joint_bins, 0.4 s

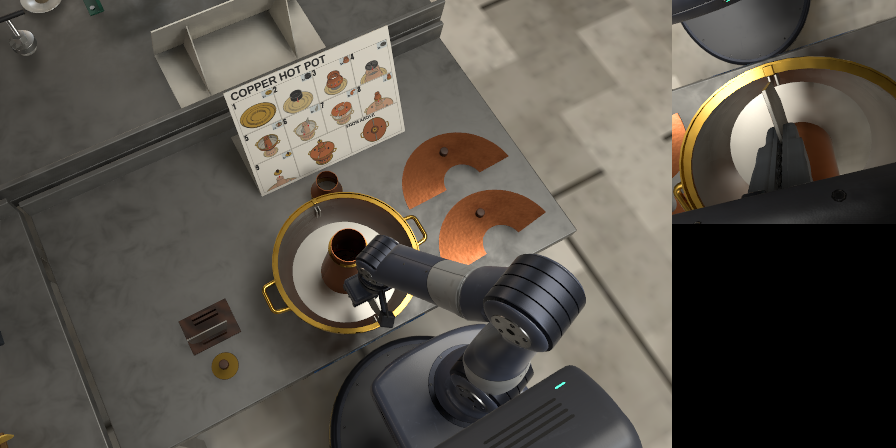R joints -22 13 124 0 43 21, 304 98 970, 0 0 -100, -1 100 0, 2. Torso joints 541. Base. Camera 56 339 2195, 32 -19 -93, -45 -89 3

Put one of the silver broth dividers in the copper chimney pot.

128 133 129 128 121 128 1 128 128 128 128
